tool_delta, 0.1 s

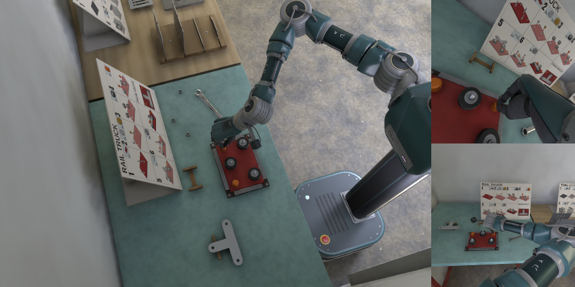R 22 1193 549, -1 100 0, -100 -1 -10, 0, tips 15 39 125, 18 50 125, 7 44 71, -10 40 64, -21 39 58. Base. Camera 1245, 0 91 42, 100 0 0

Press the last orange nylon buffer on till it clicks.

R500498512501500500500t501509497i500492497m500500498r500501498l501500498 B500500500
